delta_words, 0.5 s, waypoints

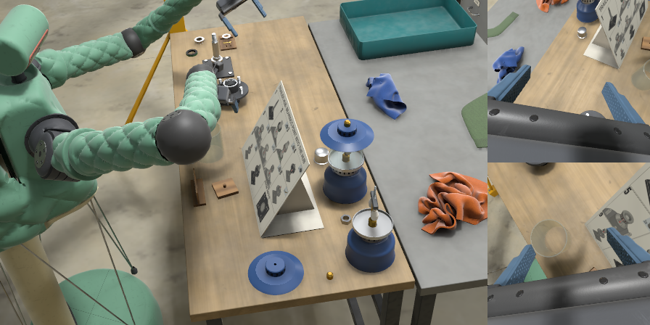R -175 1158 1610, 12 85 51, 97 0 -23, 110. L -64 1037 1919, 53 66 -53, -84 31 -45, 110. Camera 1388, -5 65 75, 100 8 0

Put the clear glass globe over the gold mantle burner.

R left 60 down 86 away 56 tipaway 6 ccw 33 open 1 L right 0 tipaway 0
